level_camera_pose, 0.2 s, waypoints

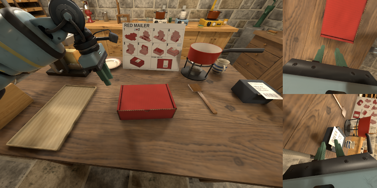R 634 289 248, -58 62 54, -45 -79 42, 28. L -135 238 314, 24 97 2, 4 1 -100, 34. Base. Head 0 46. Camera 389, 0 72 69, 100 0 0
R658572312442562554455421542028 L466560328524597502504501400034 B500500500 E500500

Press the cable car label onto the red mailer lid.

R655577316442562554455421542014 L466560329 E500501
